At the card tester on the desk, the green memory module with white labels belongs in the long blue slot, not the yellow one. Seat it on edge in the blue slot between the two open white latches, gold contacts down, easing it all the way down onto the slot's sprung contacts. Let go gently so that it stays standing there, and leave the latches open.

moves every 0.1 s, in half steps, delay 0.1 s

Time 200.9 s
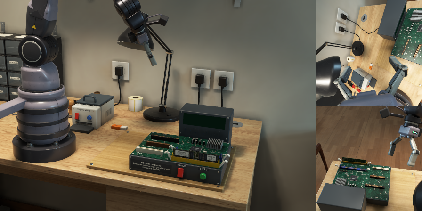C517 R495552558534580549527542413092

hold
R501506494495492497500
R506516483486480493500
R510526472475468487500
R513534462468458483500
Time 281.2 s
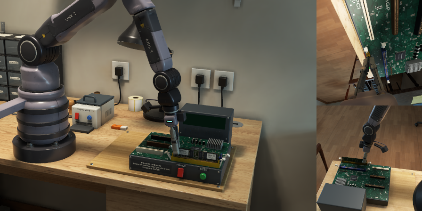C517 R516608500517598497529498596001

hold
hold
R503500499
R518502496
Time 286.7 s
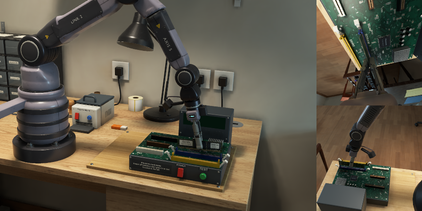C517 R533606507522597494529500596001

R497502501
hold
R497500501
R497504501501500503500
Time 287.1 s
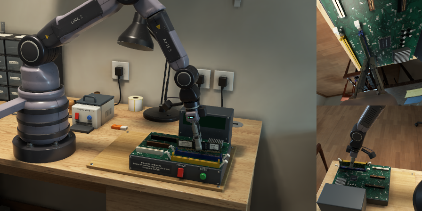C517 R533607507522597494529500596001

R498508499502500505500
R500512500502500505500
R500512500502500505500
R499510502
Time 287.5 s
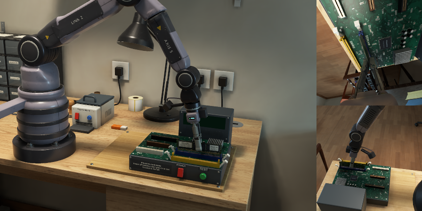C517 R533608507520598494529500596001

R499508502
R500510500
R500512500
R500514500
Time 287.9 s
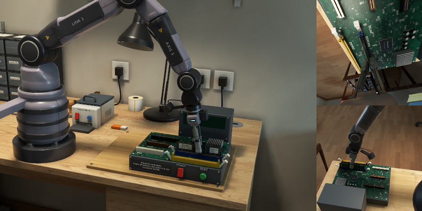C517 R533609507518598495529500596001

R500514500
R500516500
R500514500
R500508500
R499504502
R499502502
hold
R499502502500500500500
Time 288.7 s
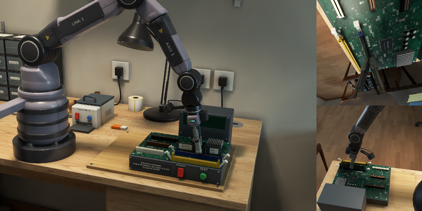C517 R533609507519598495529500596001

hold
hold
R499502502500500500540
R500500500499500497540
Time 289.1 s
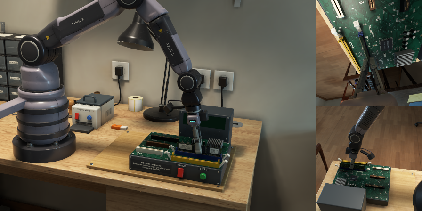C517 R533609507519598494529500596002

R500500500501500498540
R500498500500500500540
R500492500500500500540
R500482500500500500540
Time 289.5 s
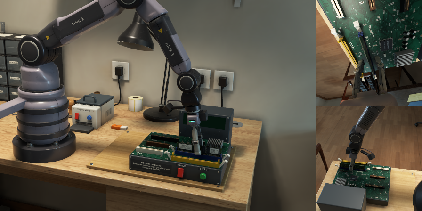C517 R533609507519598494529500596033

R496466500500500500540
R490450502500500500540
R481434506500500500536
R473424509
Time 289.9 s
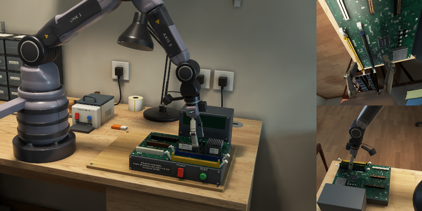C517 R531601507519598494529500596069

R465424511
R463430510
R468446510
R476462508
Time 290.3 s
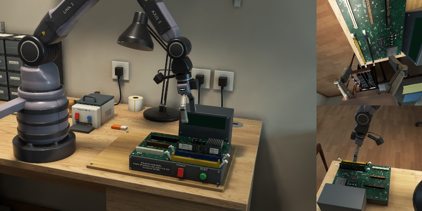C517 R524586509519598494529500596091

R487480504
hold
hold
hold
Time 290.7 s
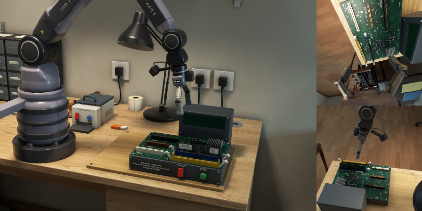C517 R522582510519598494529500596091

hold
R500500500
hold
hold
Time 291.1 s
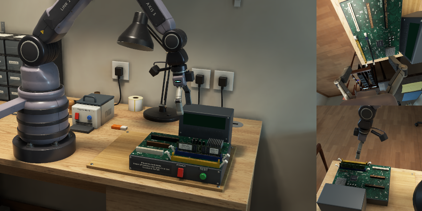C517 R522582510519598494529500596091

hold
hold
hold
hold
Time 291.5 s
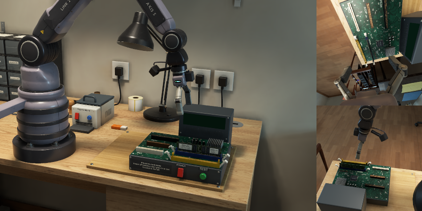C517 R522582510519598494529500596091

done
